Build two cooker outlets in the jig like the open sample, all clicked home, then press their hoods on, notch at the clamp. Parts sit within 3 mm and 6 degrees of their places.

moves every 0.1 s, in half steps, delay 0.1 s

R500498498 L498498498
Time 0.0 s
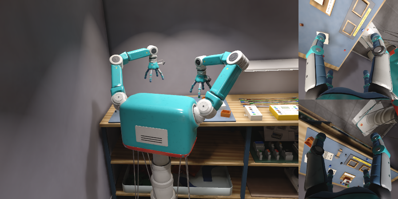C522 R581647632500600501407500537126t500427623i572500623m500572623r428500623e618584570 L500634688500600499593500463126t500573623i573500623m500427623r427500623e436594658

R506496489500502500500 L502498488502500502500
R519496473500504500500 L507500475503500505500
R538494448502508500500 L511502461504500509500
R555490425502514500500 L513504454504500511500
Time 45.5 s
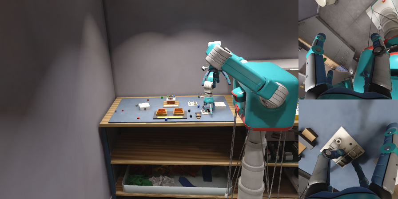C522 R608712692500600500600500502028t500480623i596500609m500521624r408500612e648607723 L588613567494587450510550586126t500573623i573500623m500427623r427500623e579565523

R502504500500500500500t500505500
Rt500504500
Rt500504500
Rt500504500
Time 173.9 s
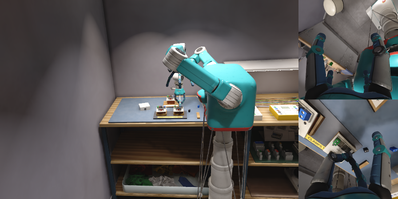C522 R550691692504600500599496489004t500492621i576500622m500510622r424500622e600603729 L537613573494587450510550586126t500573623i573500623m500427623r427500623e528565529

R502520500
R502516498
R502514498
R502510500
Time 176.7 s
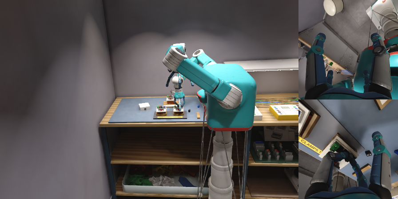C522 R549698692505600500599495489010t500489621i576500622m500513623r424500622e597608729 L537613573494587450510550586126t500573623i573500623m500427623r427500623e528565529

R500494500
R502478500500498500500
R509462506500492500500t500496501i504500498m500505501r496500498
R538460523500472502500t500494502i512500494m500506501r489500494
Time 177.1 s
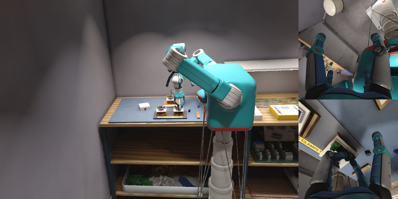C522 R550696692505600499599495489012t500488620i576500622m500514622r424500622e598607729 L537613573494587450510550586126t500573623i573500623m500427623r427500623e528565529

R571470544499452504500t500493502i515500491r488500493
R591492556499436504500i514500491r489500493
R595510558497426504500t500497501m500502500r490500493
R595518560497420504500
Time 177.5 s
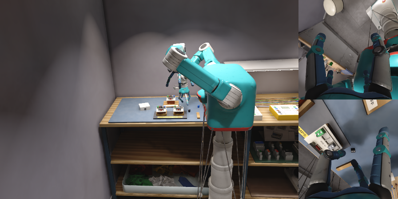C522 R563691700503600501598497521024t500482622i588500615m500519623r413500616e611593726 L538613573494587450510550586126t500573623i573500623m500427623r427500623e528565529

R592520562497422504500r494500496
R587518557497432504500t500499500i503500497r496500497
R578516549500446502500i503500497e522474482
R558512537500462502500i503500497r499500499e516486489
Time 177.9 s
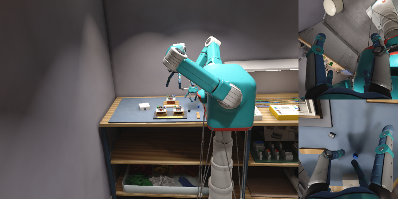C522 R583695713501600500572499570026t500480623i592500612m500520623r405500610e621581720 L537613573494587450510550586126t500573623i573500623m500427623r427500623e528565529

R538506525500478502500i502500498
R520502512i502500498
R508500503500498498500r498500499
R500498500i503500497
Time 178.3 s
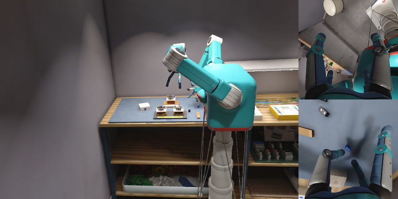C522 R592698719500600500557500582027t500480623i591500613m500520623r405500610e623579718 L537613573494587450510550586126t500573623i573500623m500427623r427500623e528565529

hold
R500500500r499500499
R500514498
R503532496
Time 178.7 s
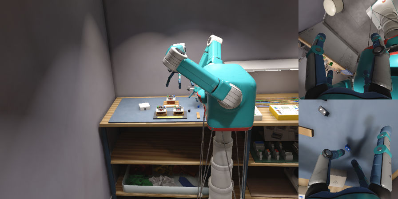C522 R592698719500600500557500582027t500480623i590500614m500520623r404500608e623579718 L537613573494587450510550586126t500573623i573500623m500427623r427500623e528565529

R503542496
R502544498
R502536498
R500524500t500504500i506500494m500496500
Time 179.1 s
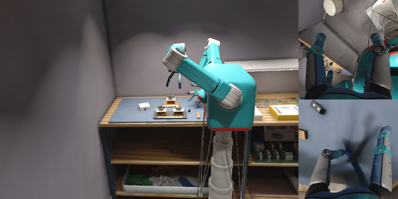C522 R592706718500600500557500582027t500480623i590500614m500520623r404500608e620586723 L537613573494587450510550586126t500573623i573500623m500427623r427500623e528565529

R500512500
R500504500t500504500m500496500
Rt500504500m500495500
Rt500504500m500495500
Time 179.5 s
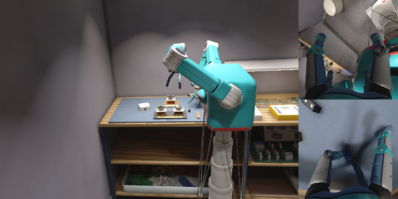C522 R592710718500600500557500582020t500483623i592500612m500517623r404500608e618589724 L537613573494587450510550586126t500573623i573500623m500427623r427500623e528565529

Rt500504500m500495500
Rt500506497m500490495r501500501
Rt500521486i502500498m500470478r504500504
Rt500532472i499500501m500458456r505500504
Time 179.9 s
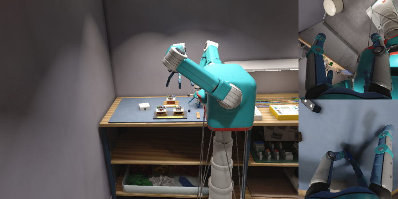C522 R592710718500600500557500582015t500486623i592500612m500514624r404500608e618589724 L537613573494587450510550586126t500573623i573500623m500427623r427500623e528565529

Rt500534468i497500503m500457449r505500504
R500500500i496500503r505500504
Rt500532470i496500503r505500504
Rt500532471i496500503r505500504
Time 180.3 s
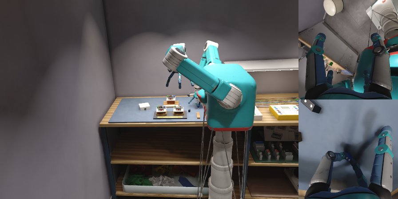C522 R592710718500600500557500582011t500489621i589500615m500513622r409500613e618590724 L537613573494587450510550586126t500573623i573500623m500427623r427500623e528565529

Ri496500502r506500504
hold
R500488500m500456449r504500503
R500470498500498500500i496500502r504500502
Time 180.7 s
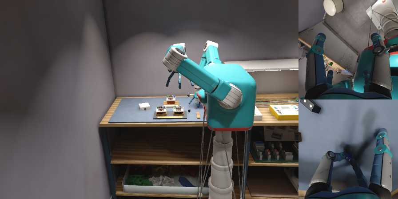C522 R592711718500600500557500582011t500489621i584500618m500513622r415500617e618590724 L537613573494587450510550586126t500573623i573500623m500427623r427500623e528565529

R484452487500492502500i494500503
R457442470500482502500r501500500
R433446453500474500500i495500503r502500501
R419458442498466498500i496500502r504500502
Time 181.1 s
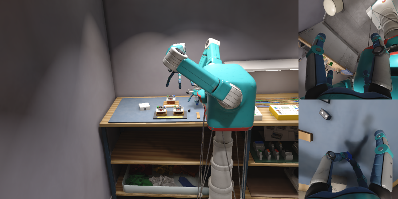C522 R587702715499600500552500586011t500489621i579500620m500513622r419500619e620584722 L538613573494587450510550586126t500573623i573500623m500427623r427500623e528565529

R412468439498462500500
R410474437500462500500
R414478439500466500500
R421480445500472502500
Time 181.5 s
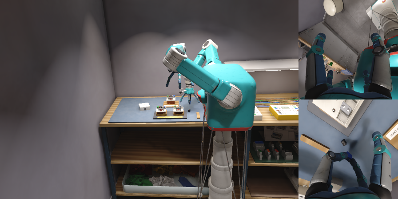C522 R568695702500600500527500596011t500489621i576500622m500513622r422500621e615590725 L537613573494587450510550586126t500573623i573500623m500427623r427500623e528565529

R437484456500480502500t500531472m500456448r502500501
R457488470500488500500
R475492481500494500500
hold
